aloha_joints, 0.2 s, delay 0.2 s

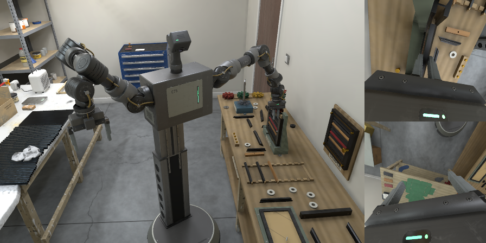R joints -5 140 7 97 -81 49 107, 378 -537 1451, 0 0 -100, 0 100 0, 110. L joints 41 108 -114 83 -9 28 -129, 95 756 1010, 18 -11 -98, -49 -87 0, 13. Torso joints 937. Base. Camera 1285 -655 2001, -76 42 -49, 50 86 -5
[0.708, 1.877, -1.986, 1.444, -0.155, 0.497, -2.255, 0.12, -0.094, 2.444, 0.119, 1.689, -1.406, 0.858, 1.863, 1.00, 0.937, 0.000, 0.000, 0.000]

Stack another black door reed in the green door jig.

[0.732, 1.828, -2.062, 1.406, -0.093, 0.488, -2.228, 0.00, -0.093, 2.445, 0.121, 1.691, -1.406, 0.857, 1.866, 1.00, 0.937, 0.000, 0.000, 0.000]
